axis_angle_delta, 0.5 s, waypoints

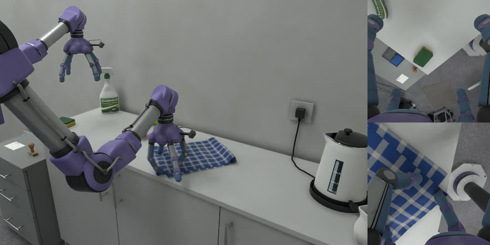R 531 -411 20, -11 -11 -99, -68 73 0, 39, tips 0 -30 179, 146 0 157, 0 29 179, -146 0 157. L 753 194 274, 0 0 -100, -16 -99 0, 195, tips 0 110 179, 110 0 179, 0 -110 179, -110 0 179. Camera -331 -893 600, 84 41 -37, 44 -90 0

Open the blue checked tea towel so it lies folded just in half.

right position: 2.5 7.6 -0.2; rotation: 0.01 0.02 -1.00 21.9; gripper: 4.2; thumb: 0.0 -0.1 0.0; index: 0.0 0.0 0.0; middle: -0.1 0.2 0.1; ring: 0.1 -0.1 0.0
left position: 0.0 0.0 0.0
